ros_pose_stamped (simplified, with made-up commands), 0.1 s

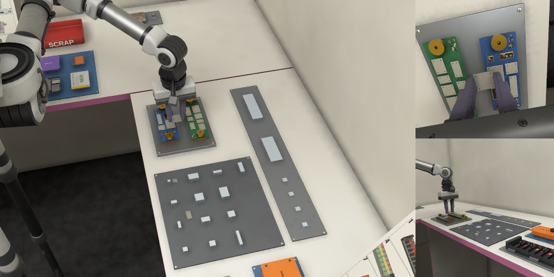R 614 118 55, 0 0 -100, -100 4 0, 26. Base. Camera 389 -861 1018, 21 65 -73, 95 -31 0
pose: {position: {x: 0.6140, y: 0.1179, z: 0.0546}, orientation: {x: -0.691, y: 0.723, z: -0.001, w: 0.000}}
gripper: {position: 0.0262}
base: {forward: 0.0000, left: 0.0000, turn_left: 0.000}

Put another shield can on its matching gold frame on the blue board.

pose: {position: {x: 0.6026, y: 0.1564, z: 0.0466}, orientation: {x: -0.682, y: 0.732, z: -0.001, w: 0.000}}
gripper: {position: 0.0000}
